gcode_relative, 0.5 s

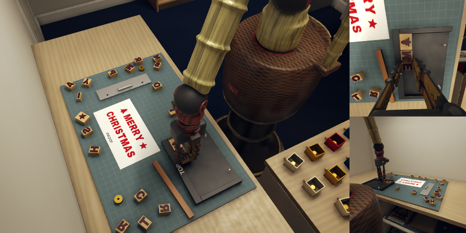R 553 189 67, 1 -1 -100, -100 8 -1, 33. Base. Camera 821 562 887, -31 -51 -80, -86 52 0

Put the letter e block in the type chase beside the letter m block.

G91 G1 X2.2 Y-4.4 Z-12.2 A0.0 B0.0 C0.0 S28.6
